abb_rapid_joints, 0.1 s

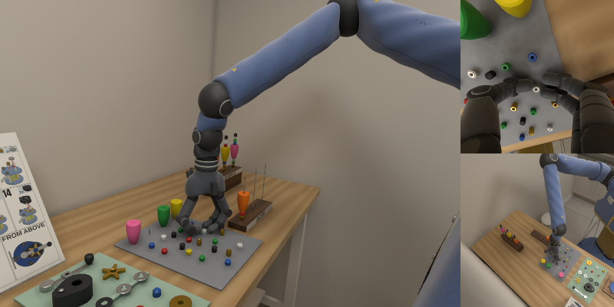R joints 118 5 -127 105 -50 18 -86, 688 88 2, -1 -1 -100, 6 -100 0, 12, tips 0 -18 158, 15 17 160, -15 16 160. Torso joints 626. Base. Camera 44 453 393, 81 -55 -22, -54 -84 7
MoveAbsJ [117.6,4.8,-127.5,105.2,-50.3,18.4,-85.7], vmax, fine, tool0;
g_MoveTo 12.2;
Set_thumb [0.0,-18.2,158.2];
Set_index [15.2,16.5,159.5];
Set_middle [-15.2,16.3,160.1];
Set_torso [626.4];
Set_base [0.0,0.0,0.0];

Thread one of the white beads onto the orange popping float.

MoveAbsJ [117.6,4.7,-127.5,105.3,-50.3,18.3,-85.7], vmax, fine, tool0;
g_MoveTo 3.1;
Set_thumb [0.0,-14.0,158.2];
Set_index [15.2,13.2,159.5];
Set_middle [-15.2,12.0,160.1];
Set_base [0.0,0.1,0.0];
